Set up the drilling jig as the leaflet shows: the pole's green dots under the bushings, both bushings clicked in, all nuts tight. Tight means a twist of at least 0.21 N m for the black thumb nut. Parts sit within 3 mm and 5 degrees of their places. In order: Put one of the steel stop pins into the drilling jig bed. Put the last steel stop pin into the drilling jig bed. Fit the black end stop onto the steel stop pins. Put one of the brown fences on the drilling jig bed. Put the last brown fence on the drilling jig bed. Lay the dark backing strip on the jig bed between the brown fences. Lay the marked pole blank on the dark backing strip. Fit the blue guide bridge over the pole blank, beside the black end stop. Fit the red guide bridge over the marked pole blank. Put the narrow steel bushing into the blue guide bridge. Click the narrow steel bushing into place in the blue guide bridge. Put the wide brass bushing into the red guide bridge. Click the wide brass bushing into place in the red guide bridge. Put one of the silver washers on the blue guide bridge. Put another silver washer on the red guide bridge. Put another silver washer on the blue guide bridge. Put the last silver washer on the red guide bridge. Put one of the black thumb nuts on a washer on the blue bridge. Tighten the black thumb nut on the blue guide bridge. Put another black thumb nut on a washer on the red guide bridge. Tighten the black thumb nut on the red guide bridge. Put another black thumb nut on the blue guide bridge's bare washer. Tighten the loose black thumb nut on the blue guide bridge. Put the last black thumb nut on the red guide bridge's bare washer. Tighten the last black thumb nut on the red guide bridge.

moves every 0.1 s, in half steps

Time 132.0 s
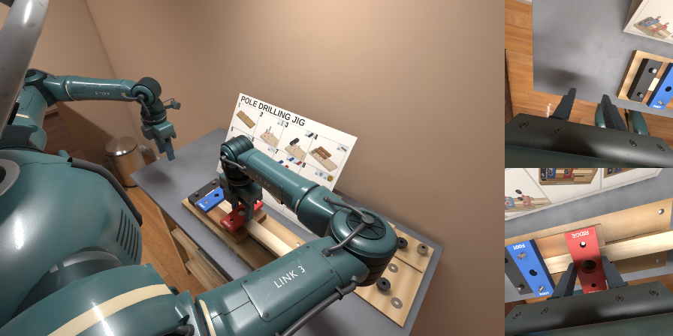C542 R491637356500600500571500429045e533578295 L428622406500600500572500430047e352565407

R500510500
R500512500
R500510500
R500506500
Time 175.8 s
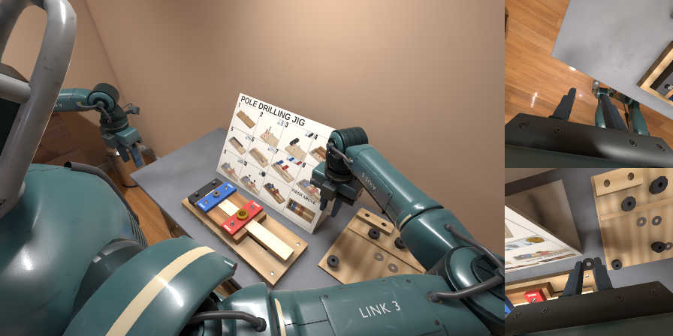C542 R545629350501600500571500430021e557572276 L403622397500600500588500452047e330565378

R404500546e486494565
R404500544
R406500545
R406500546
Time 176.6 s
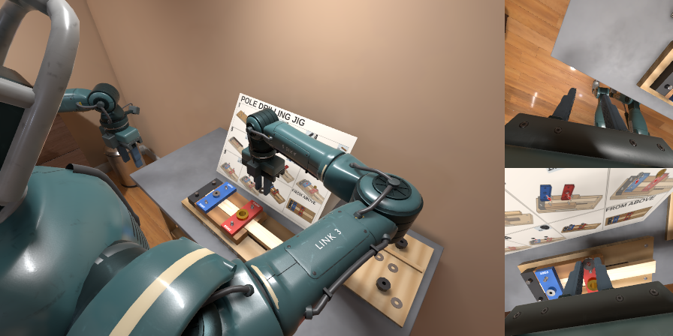C542 R503629371500600500571500430021e544572309 L403622397500600500588500452047e330566378

R406498546
R408498545
R413502541
R437518531
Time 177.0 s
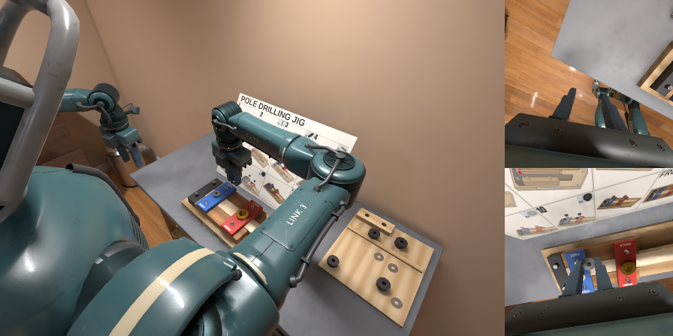C542 R482629381500600500571500430021e530573323 L403622397500600500588500452047e330566378

R463530517
R487522506
R496508501
hold
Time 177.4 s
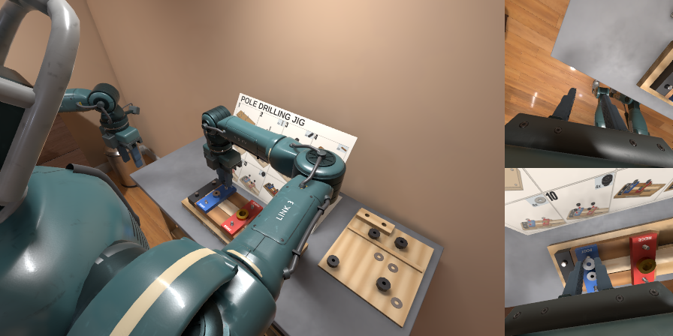C542 R477633383500600500571500430021e526575326 L403622397500600500588500452047e330566378

hold
R502500500500502500500
hold
hold
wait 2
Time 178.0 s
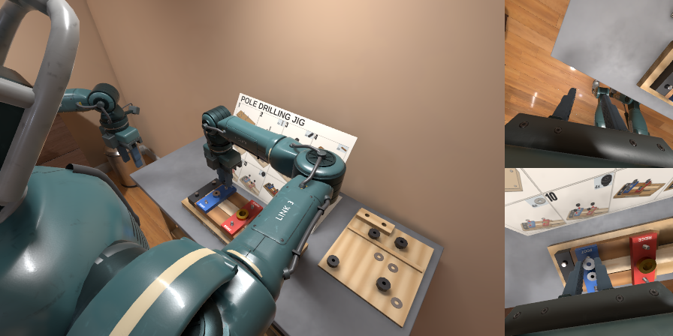C542 R477633383500600500571500429021e526575326 L403622397500600500588500452047e330566378

R498510500
R498520500502500502500
R498518502
R500512502
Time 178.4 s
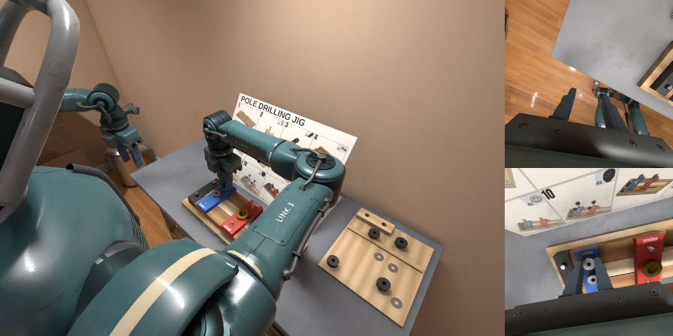C542 R477636383499600501571501429021e526577326 L403622397500600500588500452047e330566378

R498510500
R498510500
R500506500
hold
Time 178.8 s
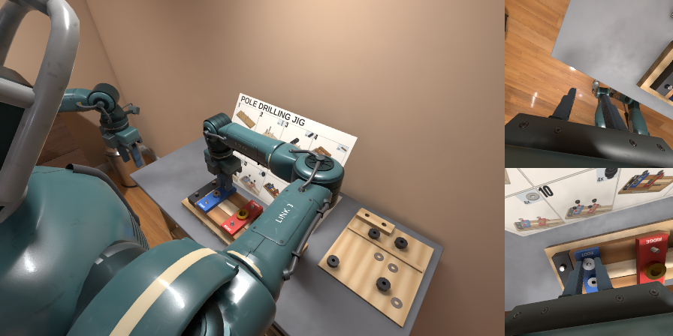C542 R477638383499600501571501429021e526578326 L403622397500600500588500452047e330566378

hold
R500504500
R500510500
hold
hold
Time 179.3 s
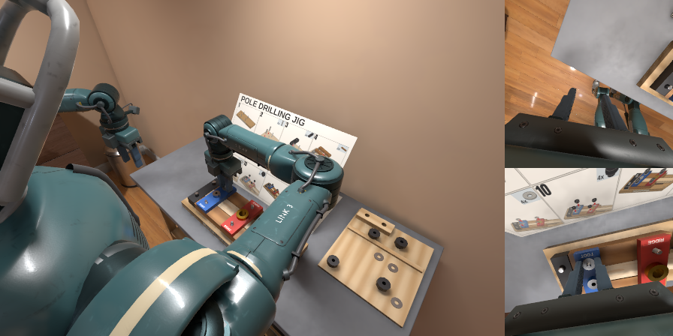C542 R477639383499600501571501429021e526578326 L403622397500600500588500452047e330566378

hold
R500500500500500500512
hold
hold
